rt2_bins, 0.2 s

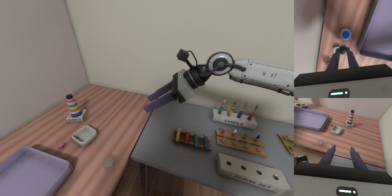R 488 -212 199, 46 60 -65, 80 -61 0, 58. L 403 616 114, -1 -1 -100, -35 -94 1, 27. Base. Camera 150 -38 483, 74 -36 -56, -43 -90 0

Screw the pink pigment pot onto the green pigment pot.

0 127 126 130 129 128 126 140 126 137 128 128 127 167 254 128 128 128
